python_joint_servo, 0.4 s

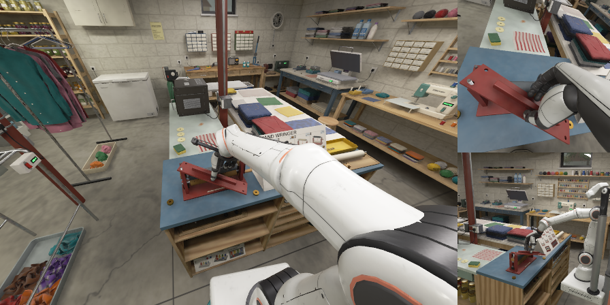R joints -12 -13 125 -17 41 30, 529 126 158, -4 29 -96, 94 -32 -14, 35, tips 22 39 177, 33 94 178, 9 95 178, -14 57 94, -30 55 84. Torso joints 457. Base. Camera 26 143 676, 78 -13 -62, -16 -99 0
arm.servo_j([-0.209, -0.224, 2.186, -0.302, 0.720, 0.529])
arm.gripper.move(0.035)
arm.move_thumb(0.022, 0.039, 0.177)
arm.move_index(0.033, 0.094, 0.178)
arm.move_middle(0.009, 0.095, 0.178)
arm.move_ring(-0.014, 0.057, 0.094)
arm.move_little(-0.030, 0.055, 0.084)
torso.move(0.457)
base.move(0.000, 0.000, 0.000)

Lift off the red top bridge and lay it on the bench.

arm.servo_j([-0.209, -0.227, 2.189, -0.303, 0.717, 0.532])
arm.gripper.move(0.025)
arm.move_thumb(0.022, 0.045, 0.176)
arm.move_index(0.033, 0.090, 0.178)
arm.move_middle(0.009, 0.091, 0.178)
arm.move_ring(-0.015, 0.057, 0.094)
